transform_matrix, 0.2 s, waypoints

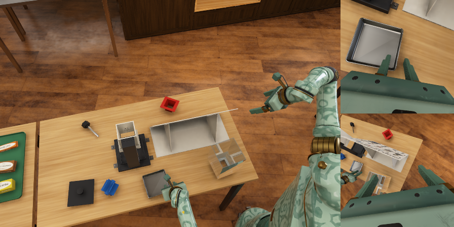R 390 -316 1202, 55 -15 -82, -27 -96 -1, 110. L 638 58 825, 40 -40 -82, -72 -70 0, 36. Base. Camera 475 438 2109, 22 -50 -84, -91 -41 1
right matrix: 0.788 -0.275 0.550 0.390 -0.229 -0.962 -0.151 -0.316 0.571 -0.007 -0.821 1.202; gripper: 0.110
left matrix: 0.573 -0.715 0.400 0.638 -0.590 -0.699 -0.405 0.058 0.569 -0.004 -0.822 0.825; gripper: 0.036
base: 0.000 0.000 0.000

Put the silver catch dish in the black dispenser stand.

right matrix: 0.788 -0.274 0.550 0.389 -0.229 -0.962 -0.151 -0.316 0.571 -0.007 -0.821 1.202
left matrix: 0.572 -0.715 0.402 0.639 -0.589 -0.700 -0.404 0.056 0.570 -0.005 -0.821 0.822
